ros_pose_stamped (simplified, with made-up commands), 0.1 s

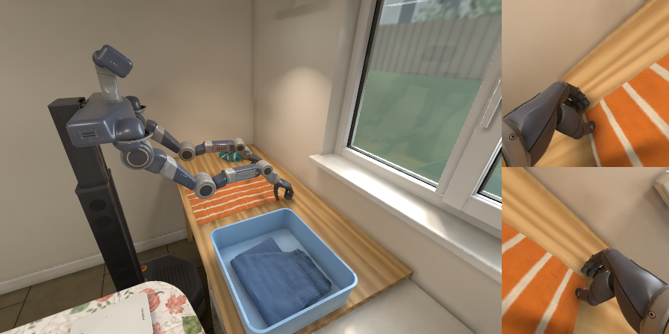R 722 -178 816, 2 -3 -100, 100 1 2, 34, tips 15 23 125, 21 71 126, 4 71 125, -13 71 122, -28 74 109. L 722 130 816, 2 3 -100, -100 0 -2, 34, tips 15 -23 124, 21 -71 125, 4 -71 126, -13 -72 122, -27 -74 109. Base. Camera 139 -1055 1542, 37 81 -46, 91 -41 0
right_pose: {position: {x: 0.7224, y: -0.1781, z: 0.8163}, orientation: {x: 0.705, y: 0.709, z: -0.004, w: 0.019}}
right_gripper: {position: 0.0336}
right_thumb: {thumb_x: 0.0146, thumb_y: 0.0228, thumb_z: 0.1247}
right_index: {index_x: 0.0208, index_y: 0.0714, index_z: 0.1257}
right_middle: {middle_x: 0.0038, middle_y: 0.0714, middle_z: 0.1255}
right_ring: {ring_x: -0.0127, ring_y: 0.0715, ring_z: 0.1219}
right_little: {little_x: -0.0278, little_y: 0.0738, little_z: 0.1091}
left_pose: {position: {x: 0.7220, y: 0.1299, z: 0.8157}, orientation: {x: -0.708, y: 0.706, z: 0.006, w: 0.018}}
left_gripper: {position: 0.0336}
left_thumb: {thumb_x: 0.0148, thumb_y: -0.0225, thumb_z: 0.1244}
left_index: {index_x: 0.0211, index_y: -0.0712, index_z: 0.1252}
left_middle: {middle_x: 0.0043, middle_y: -0.0711, middle_z: 0.1257}
left_ring: {ring_x: -0.0127, ring_y: -0.0715, ring_z: 0.1219}
left_little: {little_x: -0.0275, little_y: -0.0738, little_z: 0.1092}
base: {forward: 0.0000, left: 0.0000, turn_left: 0.000}

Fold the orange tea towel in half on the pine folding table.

right_pose: {position: {x: 0.7225, y: -0.1782, z: 0.8139}, orientation: {x: 0.705, y: 0.709, z: -0.004, w: 0.019}}
right_gripper: {position: 0.0347}
right_thumb: {thumb_x: 0.0155, thumb_y: 0.0217, thumb_z: 0.1242}
right_index: {index_x: 0.0208, index_y: 0.0707, index_z: 0.1258}
right_little: {little_x: -0.0273, little_y: 0.0735, little_z: 0.1087}
left_pose: {position: {x: 0.7224, y: 0.1301, z: 0.8129}, orientation: {x: -0.708, y: 0.706, z: 0.006, w: 0.018}}
left_gripper: {position: 0.0343}
left_thumb: {thumb_x: 0.0150, thumb_y: -0.0225, thumb_z: 0.1250}
left_index: {index_x: 0.0207, index_y: -0.0713, index_z: 0.1259}
left_ring: {ring_x: -0.0127, ring_y: -0.0717, ring_z: 0.1219}
left_little: {little_x: -0.0274, little_y: -0.0738, little_z: 0.1092}
base: {forward: 0.0000, left: 0.0002, turn_left: 0.000}
